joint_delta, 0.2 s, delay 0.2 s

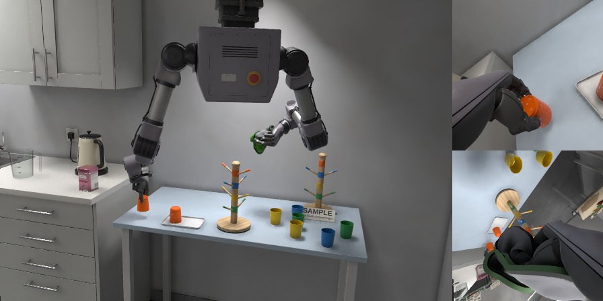R joints 8 23 105 91 -113 164, 397 -168 1188, 19 97 -14, -78 6 -63, 4, tips 15 31 124, 21 50 126, 5 49 126, -12 43 55, -28 41 51. L joints -7 18 78 34 -38 -24, 391 381 898, -4 -1 -100, -98 19 4, 42, tips 17 -18 125, 23 -75 125, 5 -74 126, -12 -43 56, -28 -40 50. Torso joints 746. Base. Camera -1498 201 1568, 97 -11 -22, -11 -99 3

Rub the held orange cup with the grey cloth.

R500500500500500500496t501511497i499492497m500492495r500500500l500500500 L504499490503505493485t502467490i499517496m500516494r500500500l500501500
